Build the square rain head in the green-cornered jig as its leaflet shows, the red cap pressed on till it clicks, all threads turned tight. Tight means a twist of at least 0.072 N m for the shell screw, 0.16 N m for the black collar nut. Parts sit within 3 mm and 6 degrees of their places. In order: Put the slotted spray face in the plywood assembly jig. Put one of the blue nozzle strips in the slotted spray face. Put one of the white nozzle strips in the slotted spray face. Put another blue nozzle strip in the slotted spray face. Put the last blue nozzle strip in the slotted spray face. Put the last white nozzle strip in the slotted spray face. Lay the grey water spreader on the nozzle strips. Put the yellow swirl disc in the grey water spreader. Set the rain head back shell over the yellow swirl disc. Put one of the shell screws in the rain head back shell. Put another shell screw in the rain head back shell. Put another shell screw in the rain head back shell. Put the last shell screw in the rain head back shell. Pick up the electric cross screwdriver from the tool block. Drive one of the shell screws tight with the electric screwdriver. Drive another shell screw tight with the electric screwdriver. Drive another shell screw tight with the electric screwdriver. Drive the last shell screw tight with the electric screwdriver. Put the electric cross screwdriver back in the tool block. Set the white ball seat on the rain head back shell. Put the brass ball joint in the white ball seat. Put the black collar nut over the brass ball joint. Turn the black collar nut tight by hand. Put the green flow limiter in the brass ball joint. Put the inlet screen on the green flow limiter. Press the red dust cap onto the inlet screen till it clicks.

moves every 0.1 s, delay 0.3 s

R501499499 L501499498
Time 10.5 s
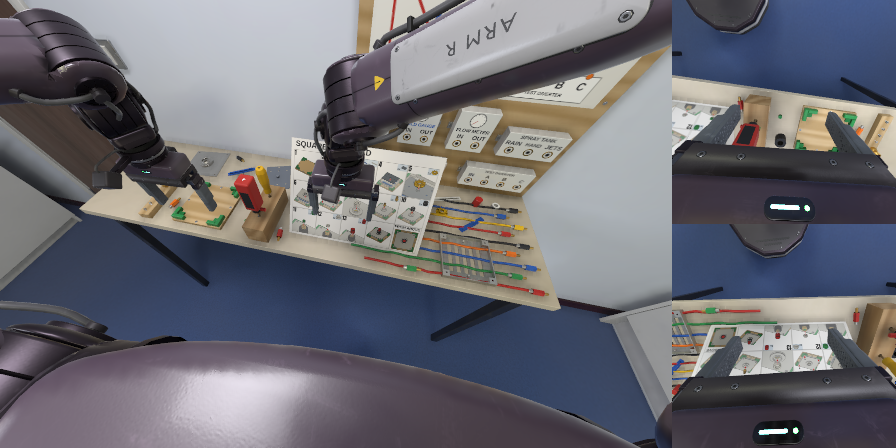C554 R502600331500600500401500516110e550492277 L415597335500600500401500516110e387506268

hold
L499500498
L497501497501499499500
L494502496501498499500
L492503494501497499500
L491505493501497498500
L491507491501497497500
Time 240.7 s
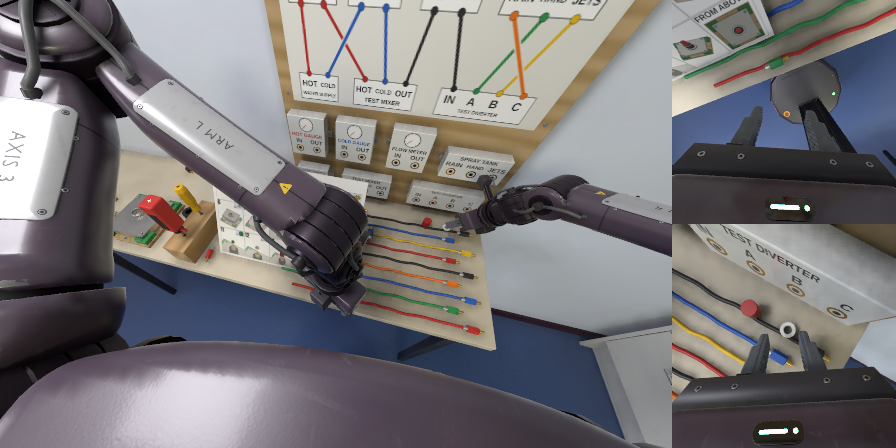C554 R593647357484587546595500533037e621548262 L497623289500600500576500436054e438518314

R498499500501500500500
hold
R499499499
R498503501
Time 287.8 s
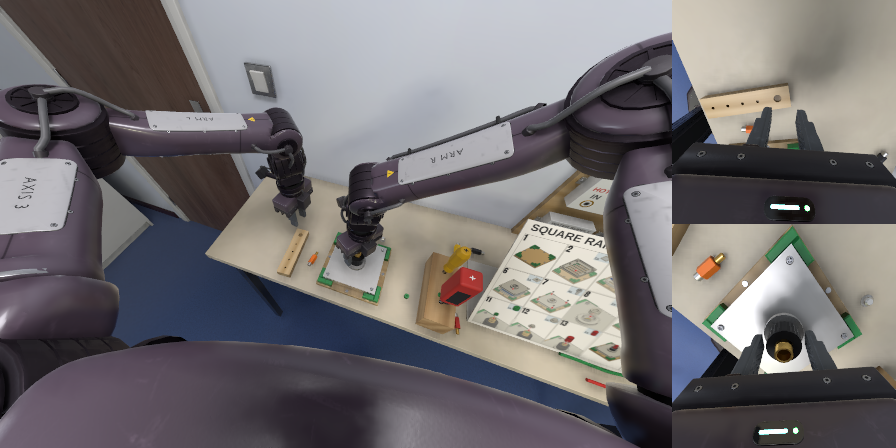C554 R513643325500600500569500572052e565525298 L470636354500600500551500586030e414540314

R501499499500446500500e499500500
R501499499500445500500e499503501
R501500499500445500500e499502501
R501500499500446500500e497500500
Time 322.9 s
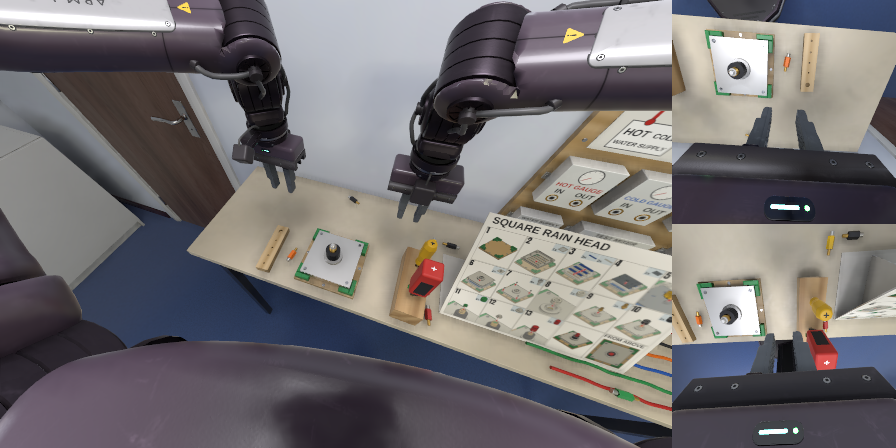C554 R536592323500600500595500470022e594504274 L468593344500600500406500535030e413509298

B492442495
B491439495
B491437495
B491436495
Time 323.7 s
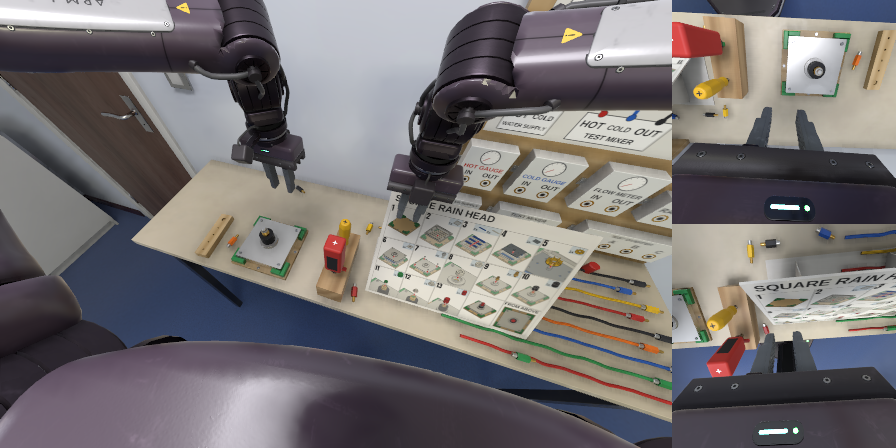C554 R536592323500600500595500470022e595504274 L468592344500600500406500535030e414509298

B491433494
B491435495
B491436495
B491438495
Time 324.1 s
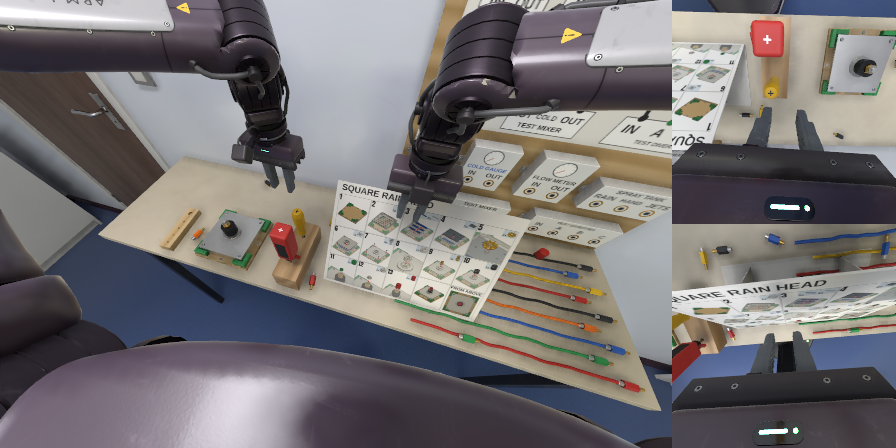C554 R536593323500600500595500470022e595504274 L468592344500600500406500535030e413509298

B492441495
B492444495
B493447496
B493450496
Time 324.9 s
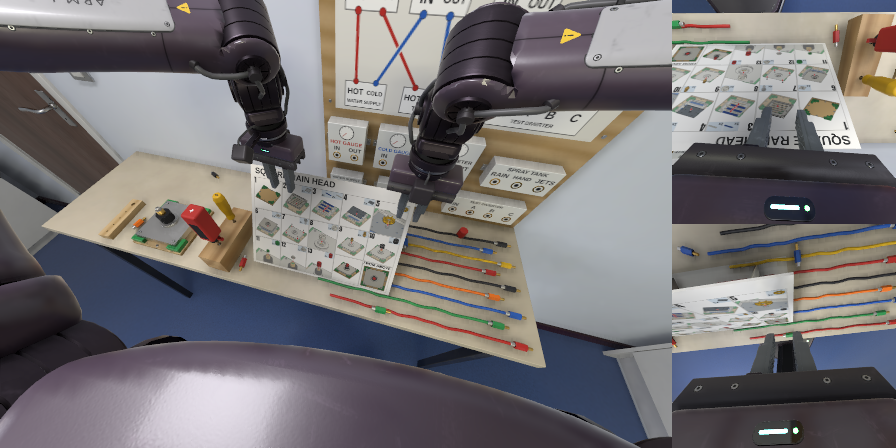C554 R536593323500600500595500470022e593504275 L468592344500600500406500535030e412509299

B497475498
B497480498
B498485499
B499491500
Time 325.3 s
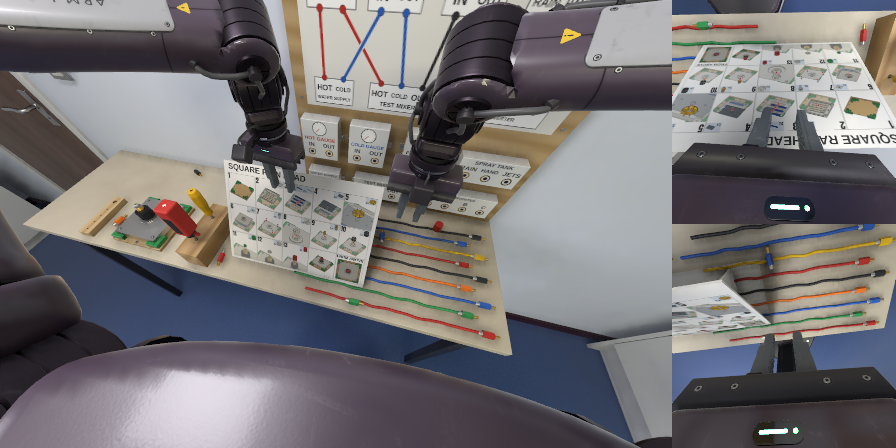C554 R536593324500600500595500470022e592504275 L468592345500600500406500535030e410509299

hold
hold
R499500500501500500516e499505499 Le503504500
R507505506504500499500
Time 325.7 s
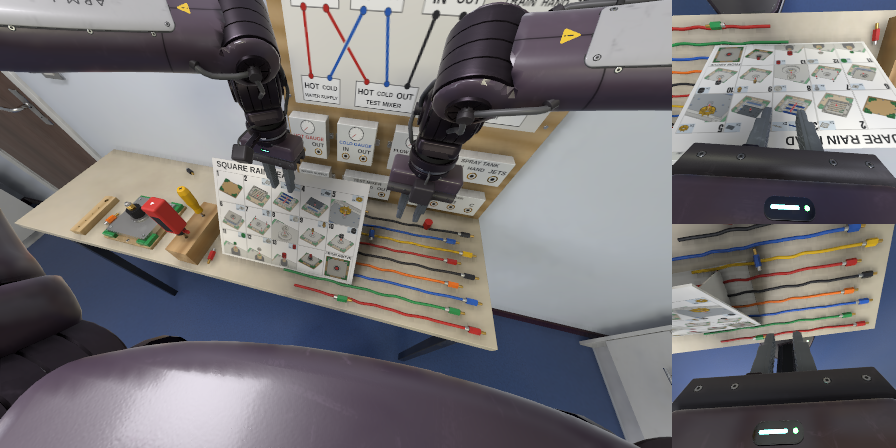C554 R535593324500600500595500470022e591504276 L468592345500600500406500535030e409509300

R517511513507500498500
R524521519509500497500
R528531522509500497500
R529536523509500497500
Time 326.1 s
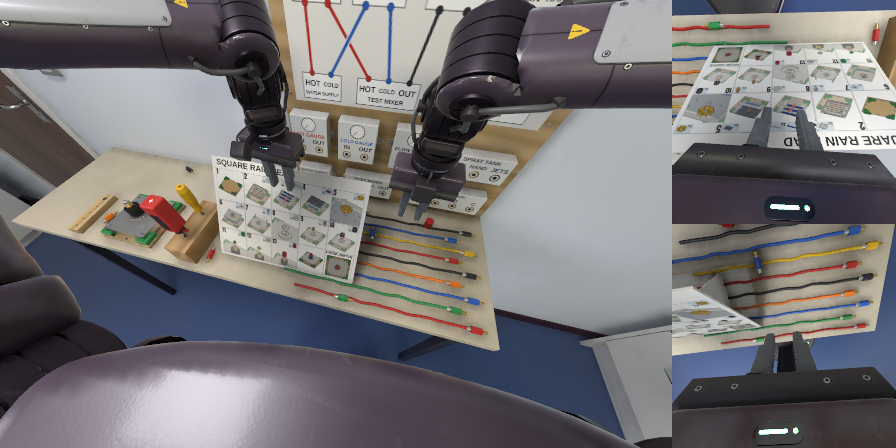C554 R538592326501600504595500470033e594504274 L468591344500600500406500535030e411508299

R529538524510500497500
R528539524510500497500
R528539523510500497500e512529509
R528539523510500497500e518540508
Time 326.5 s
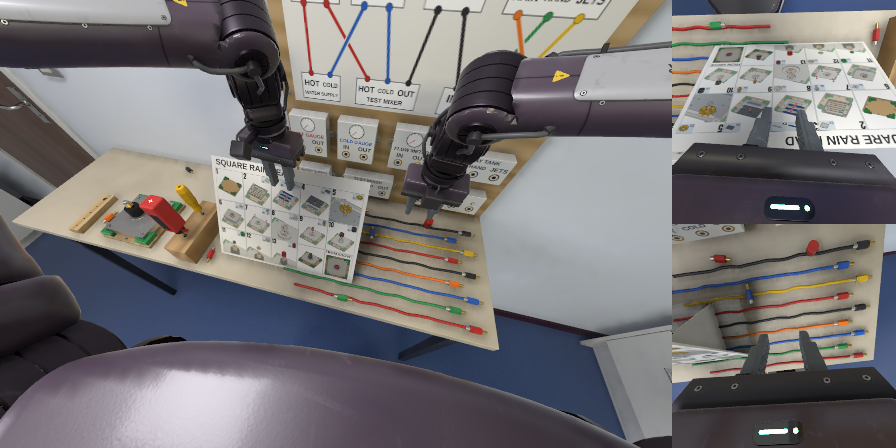C554 R550606336505598517596500470038e597512277 L468591344500600500406500535030e410508299

R529538523510500497500e518544506
R528537522510500497500e513538504
R525536521510500497500e512537501
R521532518510500497500e509533501
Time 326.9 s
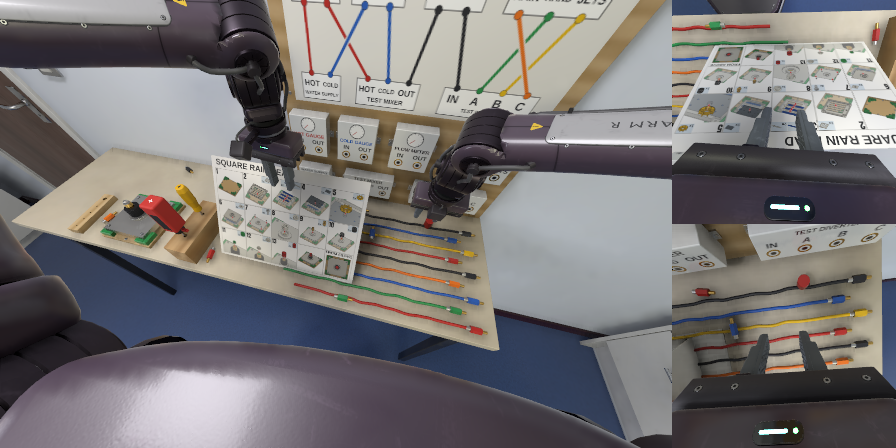C554 R562624347510595531596500470038e605527280 L468591344500600500406500535030e410508299

R517528514509500497500e507528499
R510523511508500497500e504525499
R504519507507500498500
R501510504
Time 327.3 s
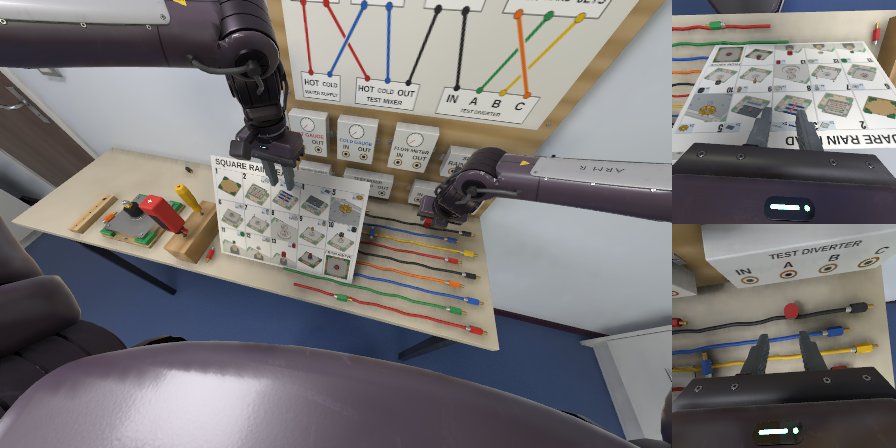C554 R572639356514589543595500470038e609540279 L468591344500600500406500535030e410508298

R500503501502500500500
hold
hold
hold
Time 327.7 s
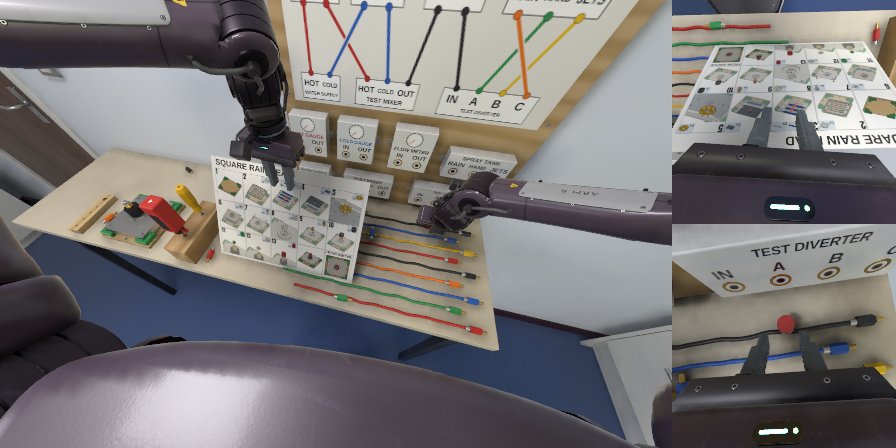C554 R574646359516585550595500470038e609545280 L468591344500600500406500535030e410508299

hold
R502504503
R505510507
R506512508
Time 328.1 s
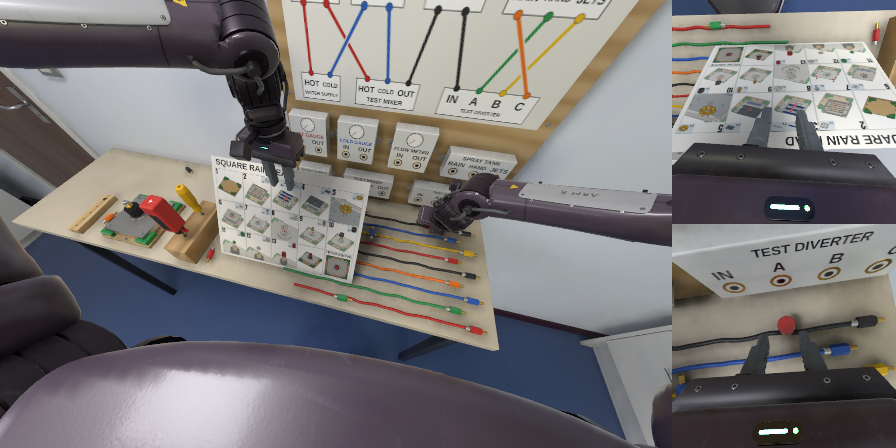C554 R574646359516585551595500470038e609545280 L468591344500600500406500535030e410508299

R504511507
R502509505
R501507504
hold
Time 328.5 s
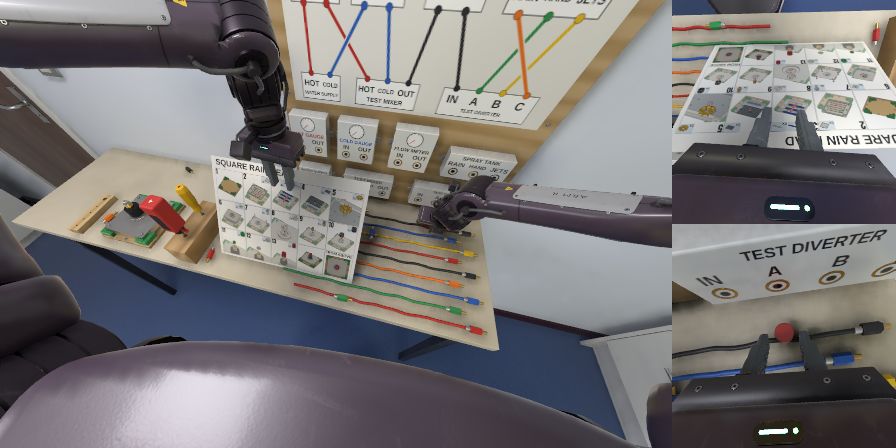C554 R576651363516585550595500470038e608548281 L468591344500600500406500535030e410508299

R500500499
R500499499
hold
R500499499500500500462
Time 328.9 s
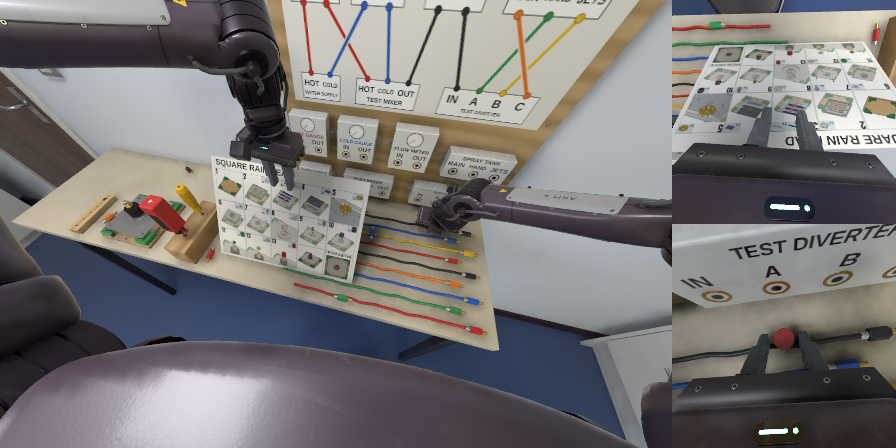C554 R577653364516585551595500470038e607549282 L468591344500600500406500535030e410508299

hold
hold
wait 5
R499498499500499500500
R498490499500495500500
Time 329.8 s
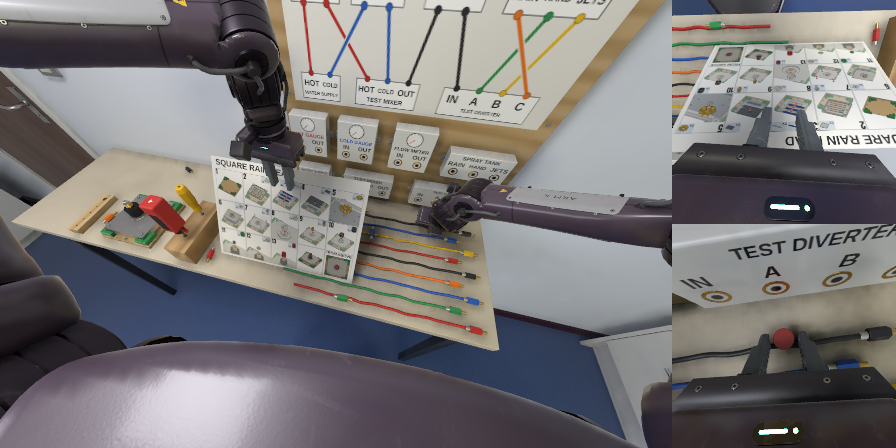C554 R577653364516585550595500470026e607549282 L468591344500600500406500535030e410508299

R496481498500490500500e509494491
R491477494500486500500e513495486
R485477490500483500500
R480475488500482500500
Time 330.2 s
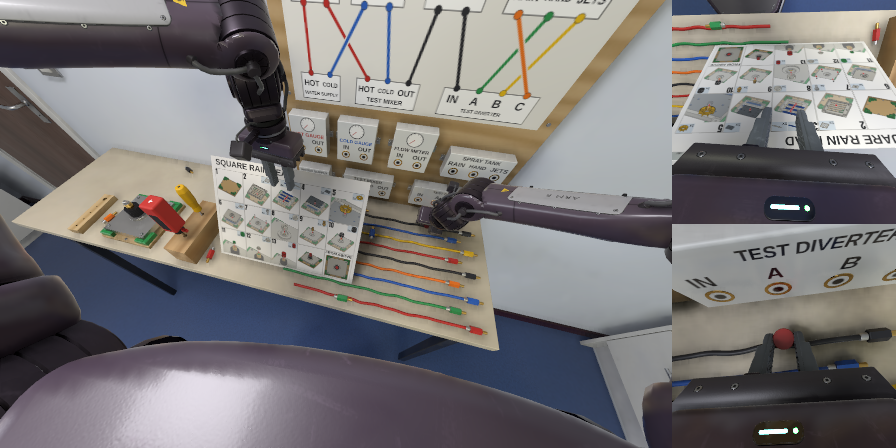C554 R576650364513585551597500475025e609547280 L468591344500600500406500535030e410508298

R477475487500482500500
R476474486500482500500
R476474485500482500500
R476474484500482500500
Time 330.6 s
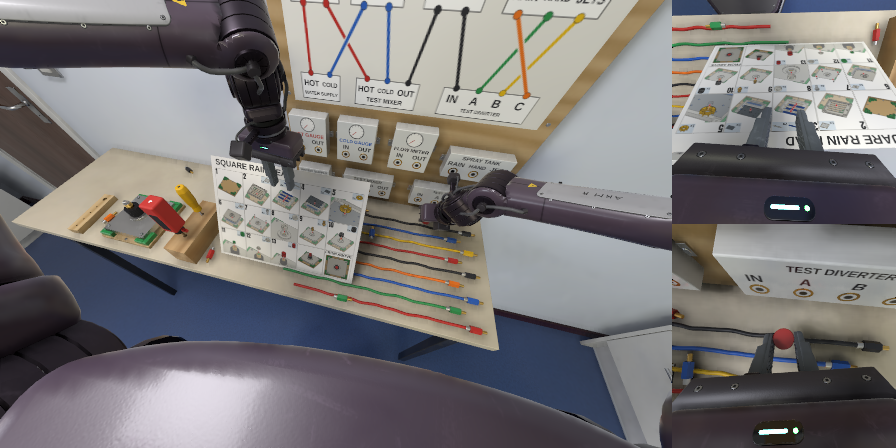C554 R569640360500585553600500501025e614543273 L468591344500600500406500535030e410508299

R476475484500482500500
R476475485500482501500
R476474485499482501500
R476474484499482500500
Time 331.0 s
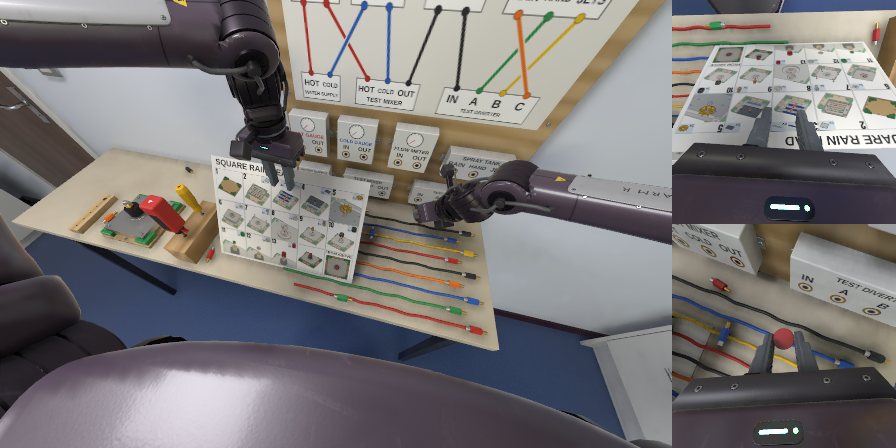C554 R559629354486585551596499528025e617538268 L468591344500600500406500535030e410508299

R476475484500482500500e498487498
R476475483500482500500
R475474483500482500500
R476474484500482500500
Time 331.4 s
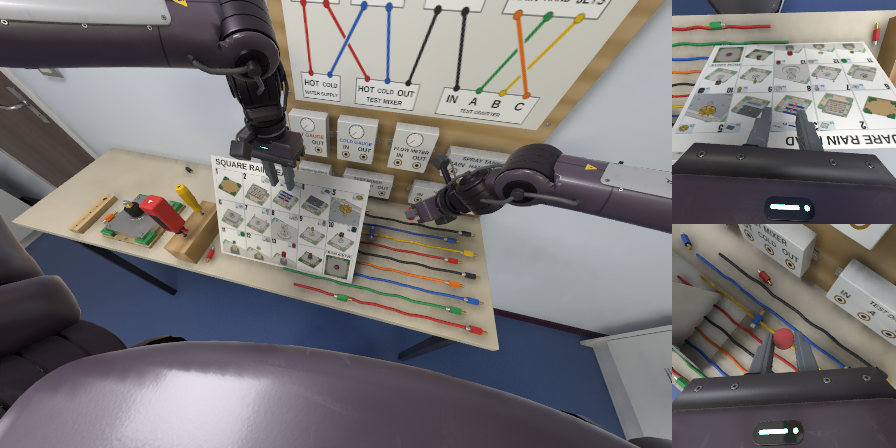C554 R548618347472585545585500553025e618533265 L468591344500600500406500535030e410508299

R476475483500482500500
R476475483500482500500
R477475483499482500500
R477476483499482500500
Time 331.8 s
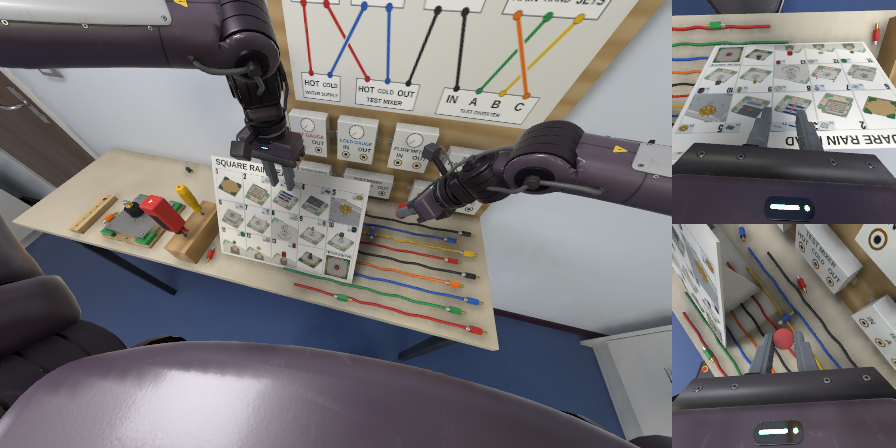C554 R538607340461585536567500574025e617529264 L468591344500600500406500535030e410508299

R477477483500482500500
R479479484500482500500
R481482485500482501500e490489506
R483488486500483501500
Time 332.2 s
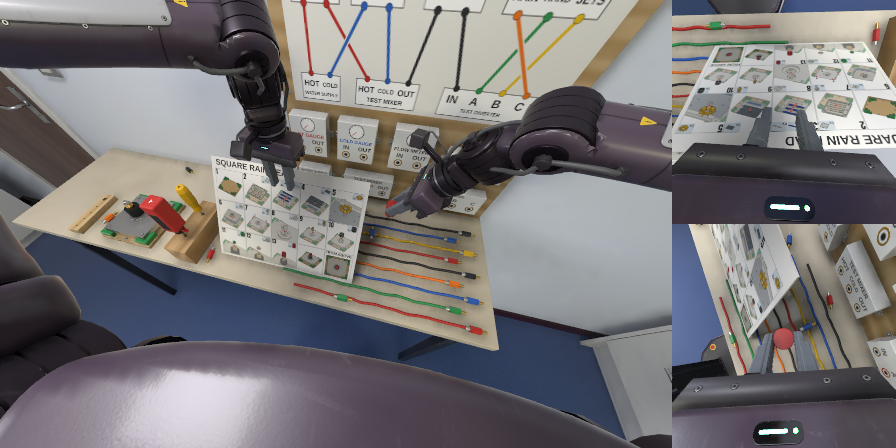C554 R528596333453585523544500590025e615524266 L468591344500600500406500535030e410508299

R487494488500484500500
R493497493500490500500
hold
hold
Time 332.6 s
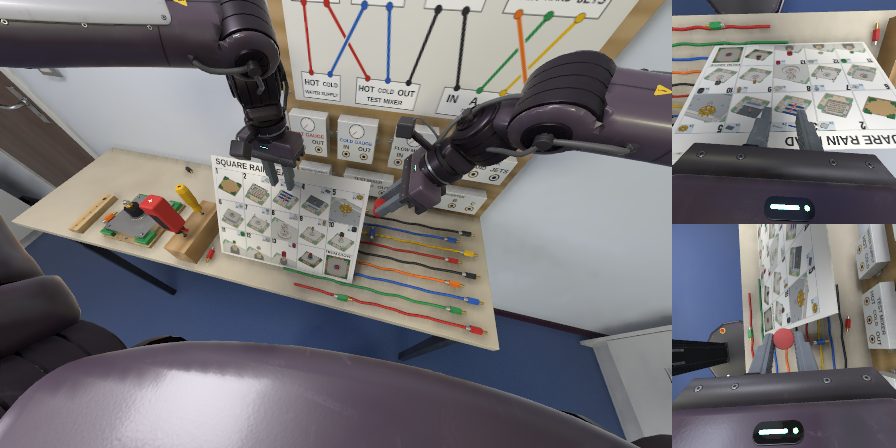C554 R520589327448585510519500598025e611520268 L468591344500600500406500535030e410508299

R500500499500500500500
hold
hold
R500499499 B500502500
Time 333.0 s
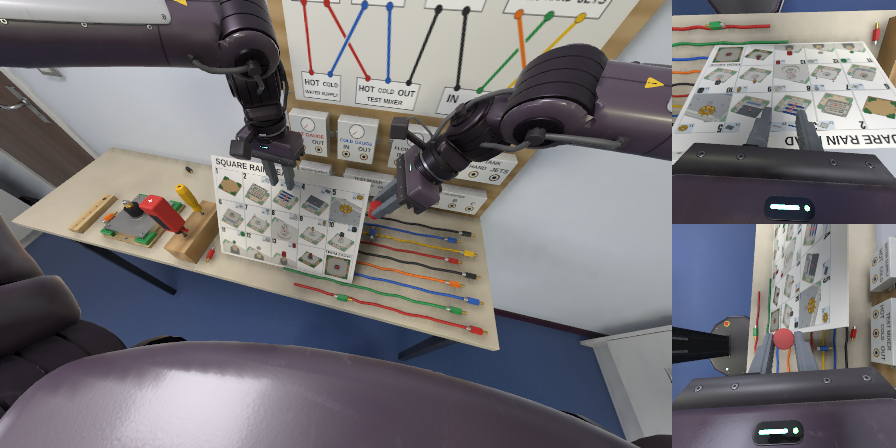C554 R519589326448585507513500599025e611520269 L468591344500600500406500535030e410508299

B501507500
B502513501
B502519502
B503525502
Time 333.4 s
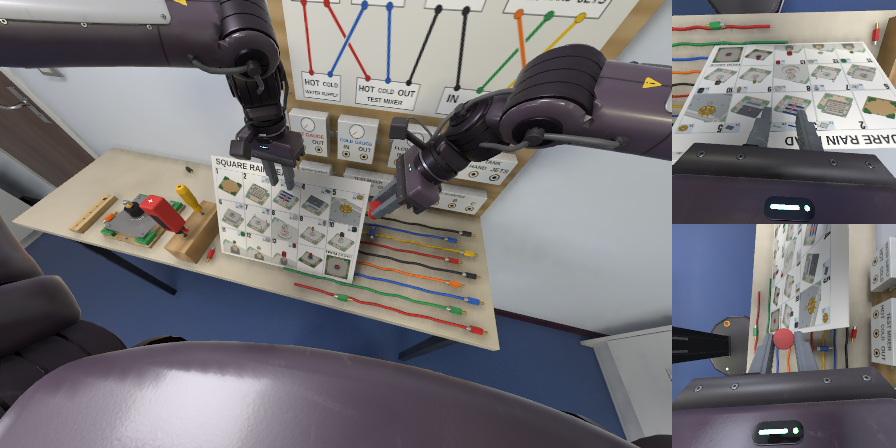C554 R519589326448585507513500599025e610520269 L468590344500600500406500535030e409508299

B504530502
B504535502
B504539502
B505543503
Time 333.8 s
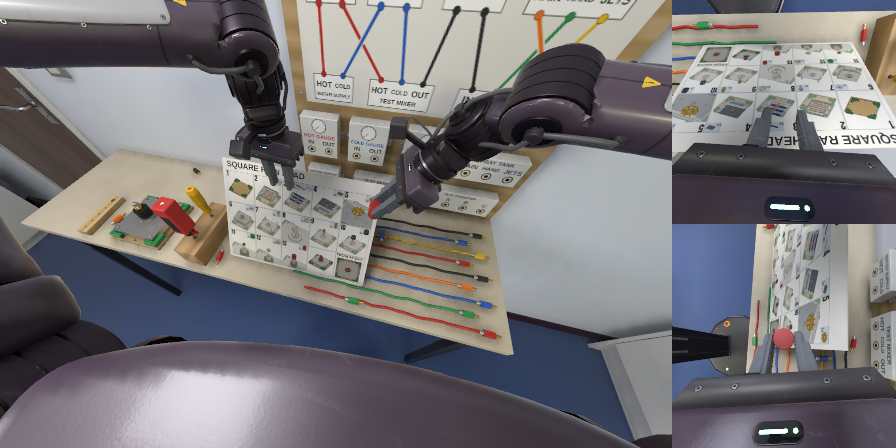C554 R518589326448585507513500599025e610520269 L468591345500600500406500535030e409508299

B506547504
B506551504
B506554503
B507558504
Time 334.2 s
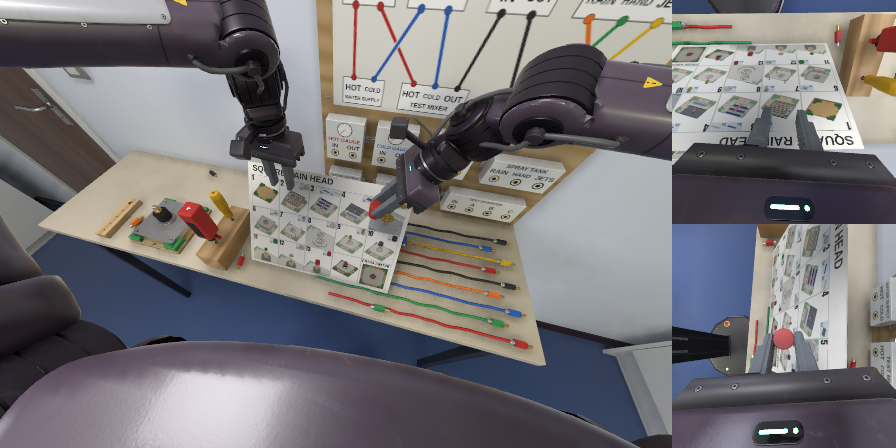C554 R519589326448585507513500599025e610520269 L468590344500600500406500535030e409508299

B507560504
B507562504
B508564504
B508565505
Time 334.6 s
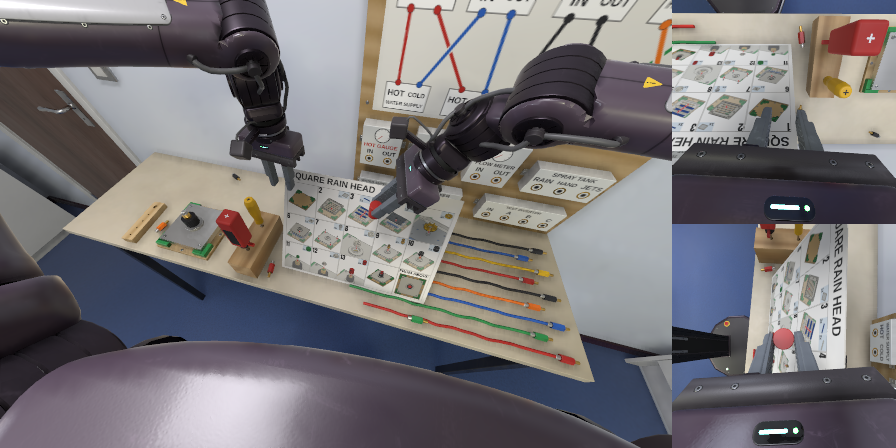C554 R519589326448585507513500599025e610520269 L468591344500600500406500535030e410508299

B508565505
B508565504
B508566504
B507565504
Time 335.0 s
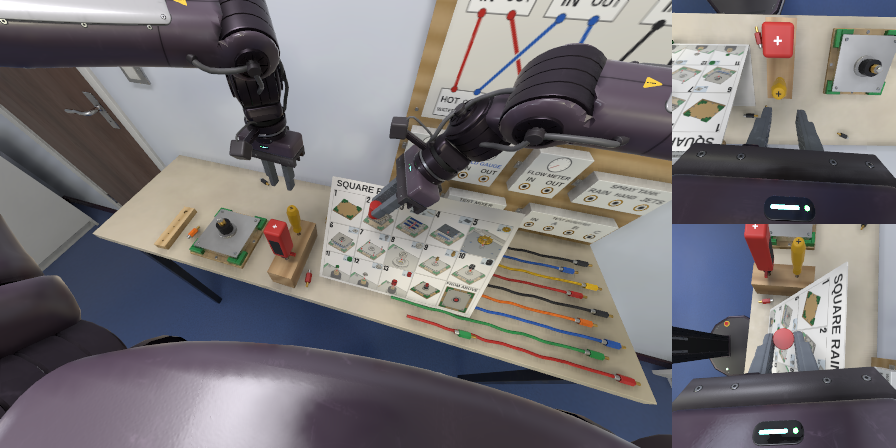C554 R519589326448585507513500599025e611520268 L468591344500600500406500535030e410508299

B507564504
B507562504
B507560504
B507557504
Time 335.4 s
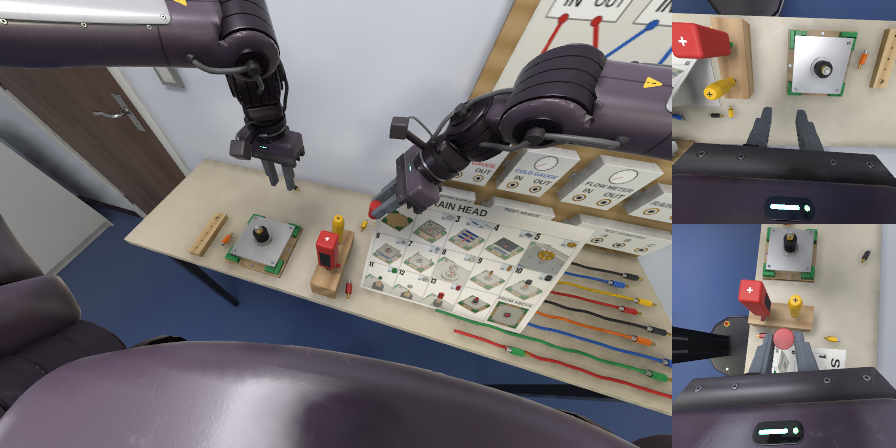C554 R519589326448585507513500599025e611520268 L468591344500600500406500535030e410508299

B507554504
B506552504
B505548503
B505543503
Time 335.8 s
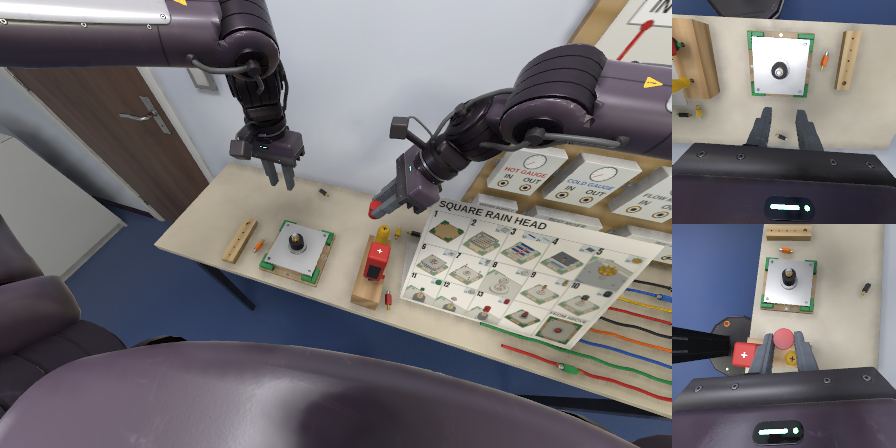C554 R519589326448585507513500599025e611520268 L468591344500600500406500535030e410508299

B505539503
B504535503
B503530502
B503524501
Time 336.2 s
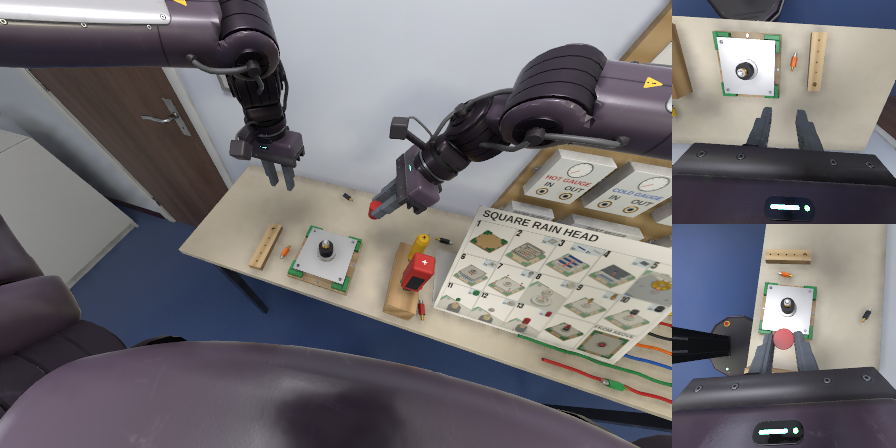C554 R519589326448585507513500599025e612520268 L468591344500600500406500535030e411508299

B503519501
B502514501
B501508501
hold
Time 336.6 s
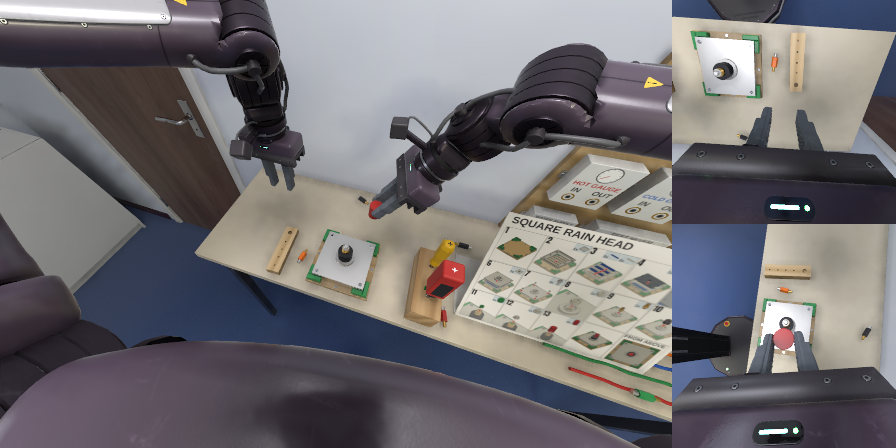C554 R519589326448585507513500599025e612520268 L469591344500600500406500535030e411508299

hold
R501501498
R497508499
R493518500
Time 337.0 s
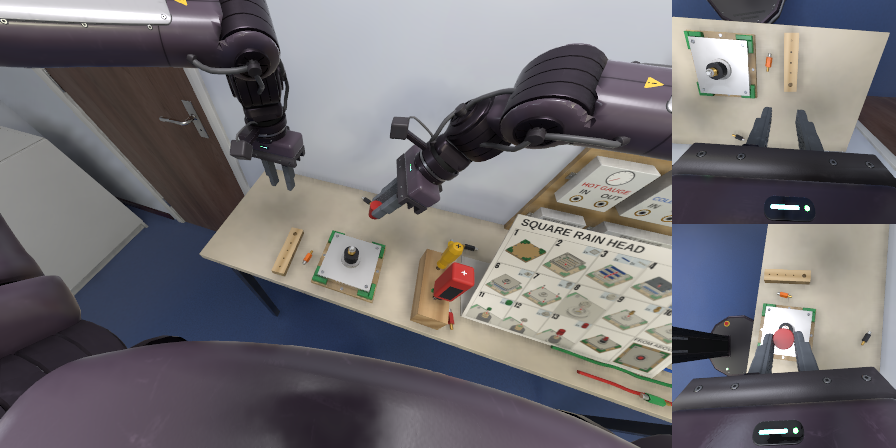C554 R519589326448585507513500599025e611520268 L468591344500600500406500535030e410508299

R490527500
R488533500
R488536500
R490536500
